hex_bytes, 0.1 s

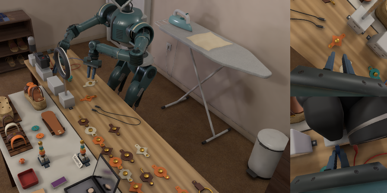R -588 1165 1868, -38 90 -23, -56 -2 83, 12. L -299 1075 1676, -14 95 -28, -91 -1 41, 24. Base. Camera 1211, 3 59 81, 100 -5 0

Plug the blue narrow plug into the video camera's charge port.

8028017FA8077FA802C67800800800800800800C8D800800800
